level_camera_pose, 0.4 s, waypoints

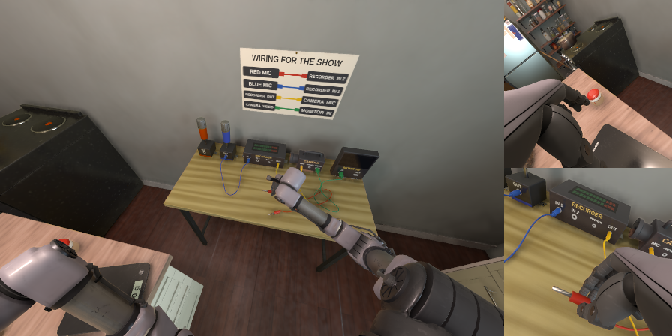R 103 697 457, -30 94 -13, 22 20 95, 8, tips 14 35 124, 21 58 126, 5 58 125, -12 42 56, -28 40 51. L -448 469 73, -4 100 9, 92 7 -40, 96, tips 15 12 123, 26 -105 124, 5 -106 125, -16 -106 122, -40 -102 103. Base. Head -46 49. Camera 780, 0 75 66, 100 0 0
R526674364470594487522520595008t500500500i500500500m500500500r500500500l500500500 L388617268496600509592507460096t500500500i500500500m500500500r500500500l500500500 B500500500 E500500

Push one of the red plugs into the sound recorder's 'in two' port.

R521673372449586490555541572000t503521493i499486495m500493497l500499500
